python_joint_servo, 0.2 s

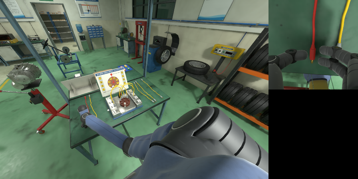R joints 22 -3 -22 82 26 -106 97, 789 -23 831, -2 2 -100, -17 -99 -2, 25, tips 0 -25 159, 15 23 160, -15 23 160. Torso joints 908. Base. Head -40 39. Camera 122 -58 1734, 59 -49 -64, -64 -77 0
arm.servo_j([0.385, -0.059, -0.389, 1.438, 0.447, -1.852, 1.693])
arm.gripper.move(0.025)
arm.move_thumb(0.000, -0.025, 0.159)
arm.move_index(0.015, 0.023, 0.160)
arm.move_middle(-0.015, 0.023, 0.160)
torso.move(0.908)
base.move(0.000, 0.000, 0.000)
head.move(-0.698, 0.689)

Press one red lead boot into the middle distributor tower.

arm.servo_j([0.378, -0.067, -0.382, 1.414, 0.448, -1.821, 1.686])
arm.gripper.move(0.026)
arm.move_thumb(0.000, -0.026, 0.159)
arm.move_middle(-0.015, 0.023, 0.161)
head.move(-0.696, 0.690)
